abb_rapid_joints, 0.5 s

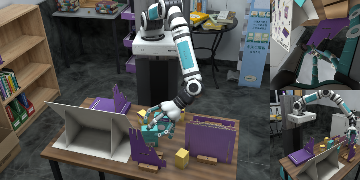R joints -25 57 78 -60 63 54, 718 97 212, 34 -69 -64, 94 25 22, 43, tips 0 -10 147, 110 -36 130, 23 31 147, -23 31 147, -35 -11 147. Torso joints 761. Base. Camera 1666 271 1035, -81 -21 -54, -20 98 -6
MoveAbsJ [-25.2,56.5,77.9,-59.8,62.9,53.8], vmax, fine, tool0;
g_MoveTo 42.6;
Set_thumb [0.0,-10.4,146.5];
Set_index [110.4,-36.1,130.0];
Set_middle [22.9,31.3,146.8];
Set_ring [-22.5,31.4,146.6];
Set_little [-35.2,-11.4,146.7];
Set_torso [760.7];
Set_base [0.0,0.0,0.0];

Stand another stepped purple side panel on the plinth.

MoveAbsJ [-26.0,65.3,67.6,-64.1,65.9,58.3], vmax, fine, tool0;
g_MoveTo 42.9;
Set_thumb [0.0,-10.8,146.8];
Set_index [111.4,-36.5,129.0];
Set_middle [22.3,31.5,146.7];
Set_ring [-22.6,31.5,146.5];
Set_little [-35.7,-11.4,146.8];
